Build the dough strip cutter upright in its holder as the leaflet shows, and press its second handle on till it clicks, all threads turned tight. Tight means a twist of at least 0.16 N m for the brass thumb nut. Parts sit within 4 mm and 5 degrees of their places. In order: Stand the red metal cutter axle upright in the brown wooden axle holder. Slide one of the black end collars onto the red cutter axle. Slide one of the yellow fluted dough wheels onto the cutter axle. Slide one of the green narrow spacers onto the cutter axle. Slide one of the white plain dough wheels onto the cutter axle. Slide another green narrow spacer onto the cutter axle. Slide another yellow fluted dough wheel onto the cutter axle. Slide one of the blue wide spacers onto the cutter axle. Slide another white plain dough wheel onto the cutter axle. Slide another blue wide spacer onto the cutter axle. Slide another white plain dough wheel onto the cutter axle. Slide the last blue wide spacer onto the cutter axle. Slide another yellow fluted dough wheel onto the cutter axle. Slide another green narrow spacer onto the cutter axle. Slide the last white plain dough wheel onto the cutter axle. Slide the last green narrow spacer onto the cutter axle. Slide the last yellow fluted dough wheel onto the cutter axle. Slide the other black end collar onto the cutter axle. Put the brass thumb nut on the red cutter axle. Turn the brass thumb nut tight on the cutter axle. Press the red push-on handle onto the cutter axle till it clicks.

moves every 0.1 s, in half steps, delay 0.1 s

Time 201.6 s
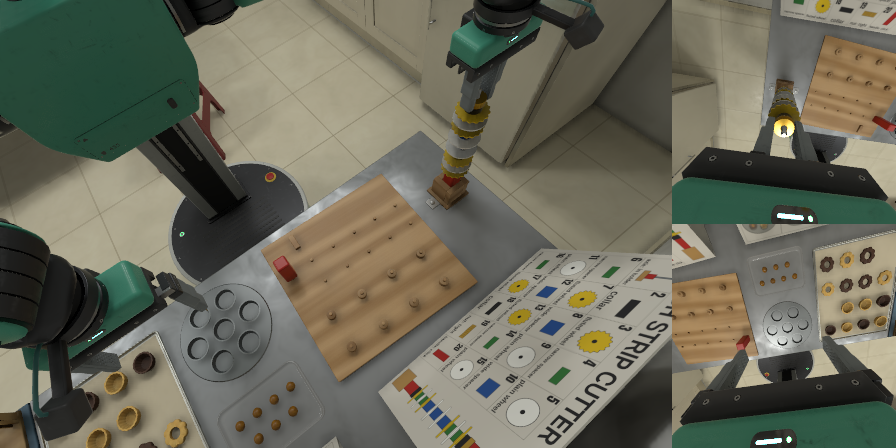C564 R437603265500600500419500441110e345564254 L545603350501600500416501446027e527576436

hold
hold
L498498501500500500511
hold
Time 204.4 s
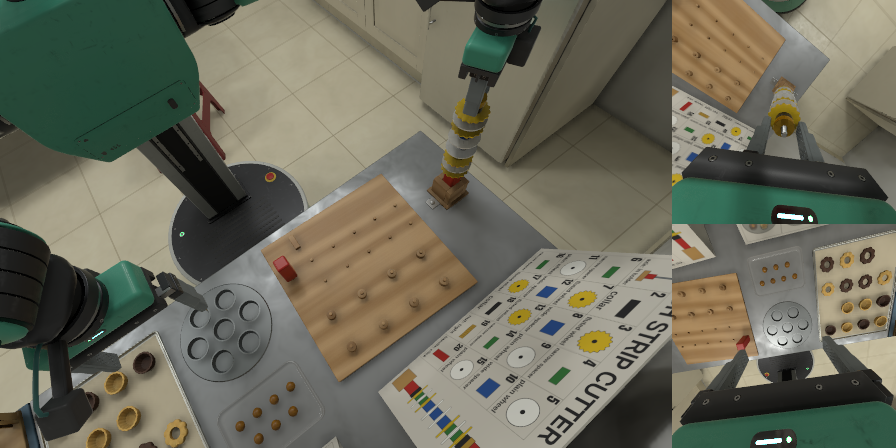C564 R437603265500600500419500441110e345564254 L545603350501600500540499592038e526573436

L496498501500398500500
L497498500499400498500e499492498
L496498501499398498500
L496496501500398500500
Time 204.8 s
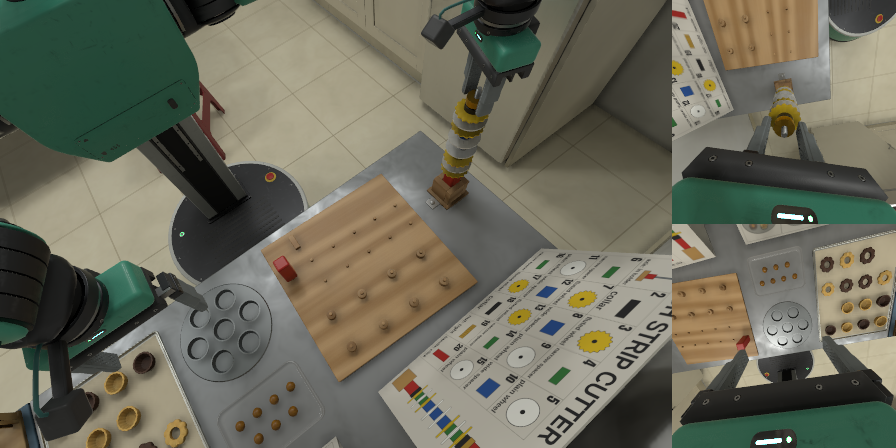C564 R437603265500600500419500441110e345564254 L545603349501600500464500593038e526572437

L498498501500398500500
L498498501500398500500
L497498500500404500500e499492496
L496496501500440500500
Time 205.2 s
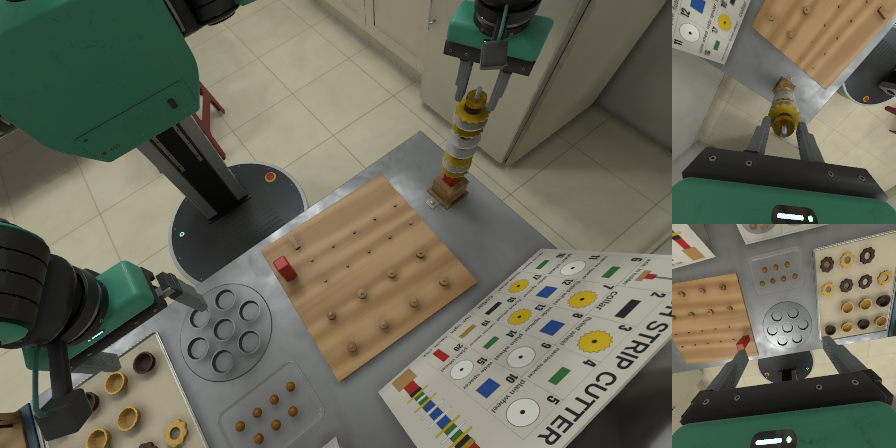C564 R437603265500600500419500441110e345564254 L545603350501600500409500540038e526572437

hold
L498498501499498498500
L498498501499500498462
hold
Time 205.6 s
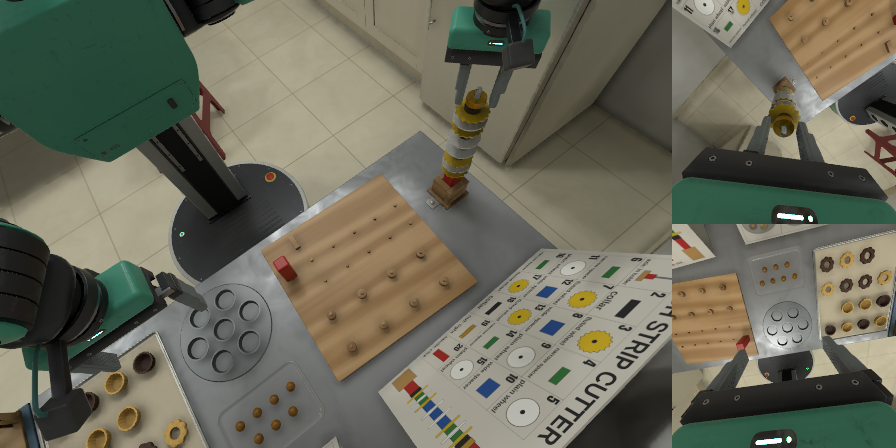C564 R437603265500600500419500441110e345564254 L545603350501600500403501524038e526571437

hold
hold
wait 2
L497496500500544500500
L497498500500588500500
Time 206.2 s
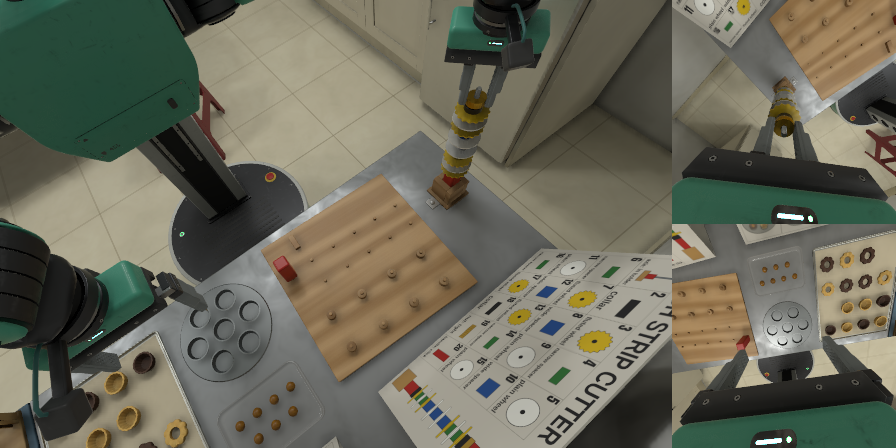C564 R437603265500600500419500441110e345564254 L545603350501600500404501529027e526571437

L496498501500600500500
L496498501500600500500e501500494
L497498500500602500500
L497498500500602500500
